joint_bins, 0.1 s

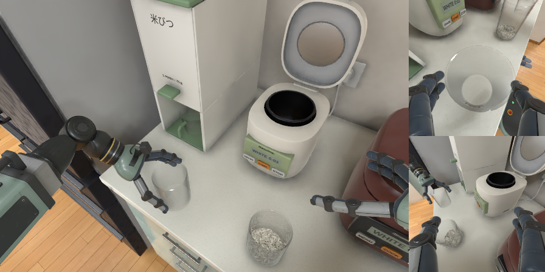R joints 22 98 180 59 -96 7, 671 -202 236, 29 80 -52, 93 -36 -3, 126, tips 0 -75 146, 12 74 147, -12 74 147. L joints 17 85 16 45 -78 5, 550 148 71, 35 -62 -71, -87 -49 0, 120, tips 0 71 145, 12 -66 147, -12 -67 147. Torso joints 621. Camera 338 -159 637, 51 43 -74, 59 -80 -6

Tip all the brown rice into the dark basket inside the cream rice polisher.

128 128 128 128 128 128 255 128 128 128 128 128 128 128 128 128 132 135 126 128 120 130 255 128 129 127 128 126 128 128 126 127 128
